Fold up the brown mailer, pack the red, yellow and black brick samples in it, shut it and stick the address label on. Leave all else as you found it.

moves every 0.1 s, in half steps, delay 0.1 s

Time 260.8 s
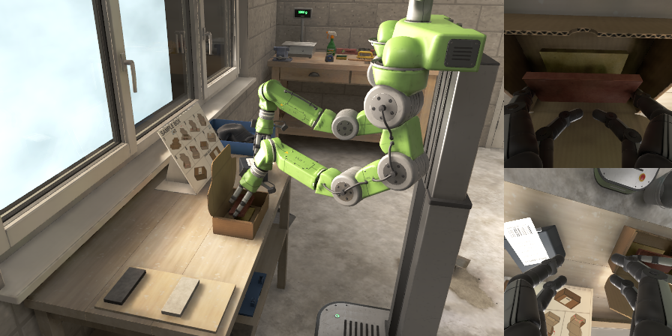C526 R508662624484599496501496400069t519457647i518542646m482543647r482457647e587624600 L486690570452587513473499404126t518569645i518417642m482485643r482515642e573640509

L501536498t499477503i503535510
L501526496t499484503i502526509
L503512497t500494502i501508504
L503504497t501500500i500499500
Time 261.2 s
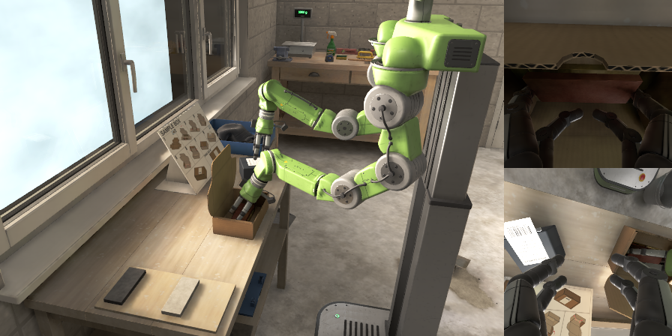C526 R508662624484599496501496400069t519457647i518542646m482543647r482457647e587624600 L486699570452587514472500404126t518569644i518417642m482485643r482515642e573642509

Lt501501500i500499499m500498500r500502500
Lt501501500i500499499m500497500r500503500
Lt500502500i500499499m500496500r500503500
Lt500502500i500497497m500491501r500509501
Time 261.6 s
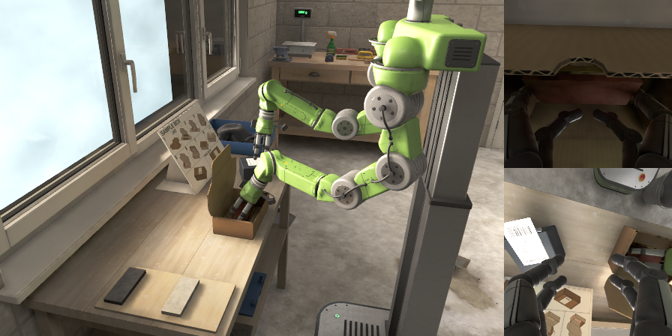C526 R508662624484599496501496400069t519457647i518542646m482543647r482457647e587624600 L486699570452587514472500404126t518572644i518414640m482484643r482516642e573642509

Lt500502501i500493493m500478503r500522504
Lt500504502i500487490m500467504r500534505
Lt500503501i500485490m500461503r500540504
Lt500508497i500490494m500460500r500538500
